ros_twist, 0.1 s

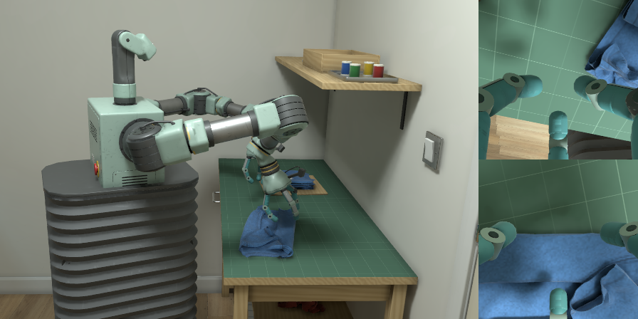R 518 -126 79, 36 -22 -91, -85 -49 -21, 81, tips 0 -49 147, 42 24 147, -42 24 147. L 533 143 108, 0 0 -100, 42 -91 0, 33, tips 0 24 146, 21 -12 147, -21 -12 146. Base. Camera -218 -1377 672, 39 88 -28, 92 -40 3

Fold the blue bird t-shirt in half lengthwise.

right_twist: {linear: {x: 0.000, y: 0.000, z: 0.000}, angular: {x: 0.00, y: 0.00, z: 0.00}}
right_gripper: {position: 0.081}
right_thumb: {thumb_x: 0.000, thumb_y: 0.000, thumb_z: 0.000}
right_index: {index_x: 0.000, index_y: 0.000, index_z: 0.000}
right_middle: {middle_x: 0.000, middle_y: 0.000, middle_z: 0.000}
left_twist: {linear: {x: 0.000, y: 0.000, z: 0.000}, angular: {x: 0.00, y: 0.00, z: 0.00}}
left_gripper: {position: 0.033}
left_thumb: {thumb_x: 0.000, thumb_y: 0.000, thumb_z: 0.000}
left_index: {index_x: 0.000, index_y: 0.000, index_z: 0.000}
left_middle: {middle_x: 0.000, middle_y: 0.000, middle_z: 0.000}
cmd_vel: {linear: {x: 0.000, y: 0.000}, angular: {z: 0.00}}
